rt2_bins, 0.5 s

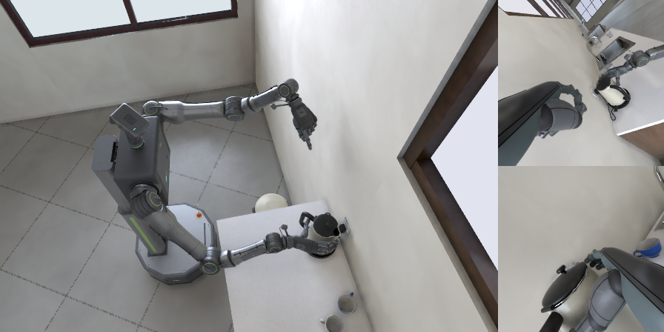R 889 -389 181, 78 58 -22, 61 -78 13, 114, tips 18 -29 137, 25 140 139, 5 140 139, -15 141 135, -34 138 111. L 843 -11 439, 23 -12 -97, -33 92 -19, 0, tips 39 -93 113, 34 -130 144, 6 -48 76, -12 -45 70, -26 -45 65. Camera 516 -1014 1760, 3 55 -84, 100 -9 -3

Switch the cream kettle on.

0 84 95 144 128 128 128 0 128 128 128 128 128 128 128 128 128 128 128 128 128 128 128 128 128 128 128 128 128 255 128 128 128 128 128 128 128 128 128 128 128 128 128 128 128
